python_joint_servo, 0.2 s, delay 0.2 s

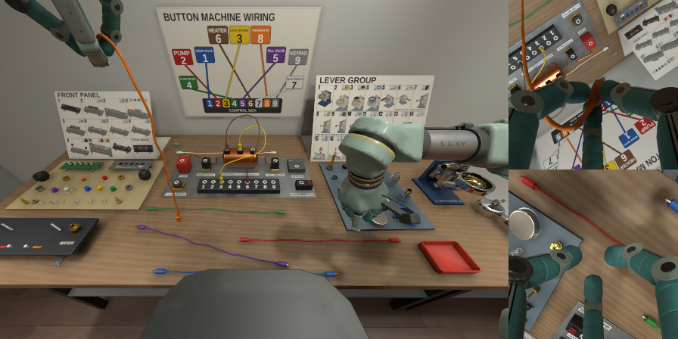R joints 102 48 -94 134 -132 133 127, 358 -263 150, 0 -29 -96, 0 96 -29, 24, tips 0 -20 147, 17 10 147, -17 10 147. L joints 152 33 -97 102 -123 146 98, 389 210 504, 42 29 -86, -11 96 26, 9, tips 0 14 144, 9 -6 145, -10 -6 145. Torso joints 307. Base. Head 0 42. Camera 108 0 548, 74 0 -68, 0 -100 0
right.servo_j([1.773, 0.837, -1.643, 2.333, -2.296, 2.313, 2.211])
right.gripper.move(0.024)
right.move_thumb(0.000, -0.020, 0.147)
right.move_index(0.017, 0.010, 0.147)
right.move_middle(-0.017, 0.010, 0.147)
left.servo_j([2.649, 0.573, -1.692, 1.779, -2.147, 2.550, 1.714])
left.gripper.move(0.009)
left.move_thumb(0.000, 0.014, 0.144)
left.move_index(0.009, -0.006, 0.145)
left.move_middle(-0.010, -0.006, 0.145)
torso.move(0.307)
base.move(0.000, 0.000, 0.000)
head.move(0.001, 0.741)

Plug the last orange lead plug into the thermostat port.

right.move_index(0.017, 0.010, 0.146)
left.gripper.move(0.000)
left.move_thumb(0.000, 0.009, 0.142)
left.move_index(-0.006, -0.002, 0.136)
left.move_middle(0.005, -0.001, 0.137)
